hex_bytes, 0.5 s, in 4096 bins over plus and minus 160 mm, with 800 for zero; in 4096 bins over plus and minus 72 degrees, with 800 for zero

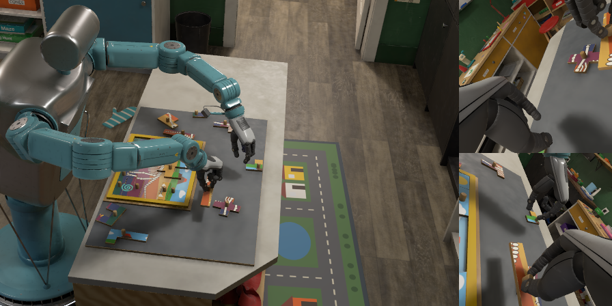R 7 1187 1375, 1 100 0, 78 -1 63, 0, tips 15 36 125, 16 59 126, 7 43 69. L 109 1198 1537, -1 100 0, -69 0 73, 14, tips 15 -27 124, 15 -67 126, 7 -44 74. Base. Camera 1271, 4 61 79, 100 -6 0

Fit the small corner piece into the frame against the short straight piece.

DCF4D080B8007FF7F4FE680080080080080080080080080055C6CD8CF7FD7FC6CEDAA800800800800800800800800800800800800
